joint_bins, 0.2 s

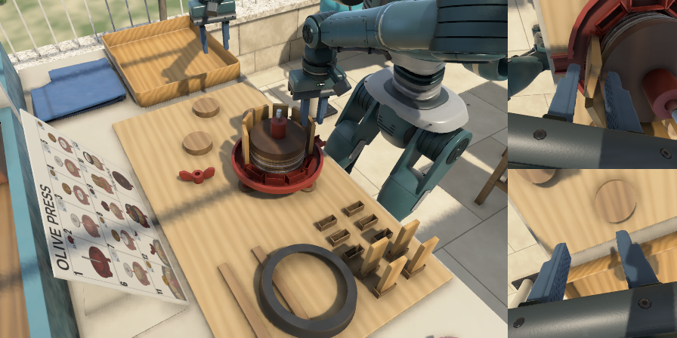R joints 112 73 -109 116 -83 89 -37, 390 -331 221, 0 0 -100, 98 -18 0, 47. L joints 112 15 -113 119 -78 66 168, 321 16 177, 0 0 -100, 95 -32 0, 26. Torso joints 422. Base. Camera 768 524 694, -35 -61 -71, -86 51 -1

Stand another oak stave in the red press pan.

128 128 128 128 128 128 128 109 134 148 130 142 131 134 102 78 128 128 128 128
